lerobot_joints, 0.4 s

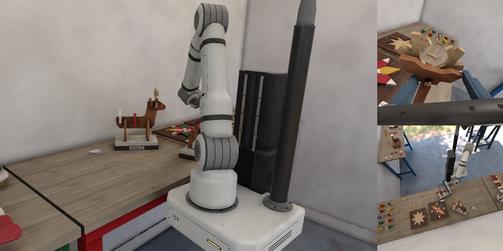R joints 120 15 128 -118 51 118, -345 -394 247, -93 -23 -28, -34 82 45, 79. Torso joints 434. Base. Camera 674 514 490, -67 -70 -26, -73 68 5
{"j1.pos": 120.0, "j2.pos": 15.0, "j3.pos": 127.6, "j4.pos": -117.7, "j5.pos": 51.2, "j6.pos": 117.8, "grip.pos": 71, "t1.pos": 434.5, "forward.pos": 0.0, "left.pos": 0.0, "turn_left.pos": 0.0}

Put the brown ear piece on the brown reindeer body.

{"j1.pos": 120.0, "j2.pos": 15.6, "j3.pos": 127.9, "j4.pos": -118.3, "j5.pos": 51.5, "j6.pos": 118.6, "grip.pos": 63, "t1.pos": 434.4, "forward.pos": 0.0, "left.pos": 0.0, "turn_left.pos": 0.0}
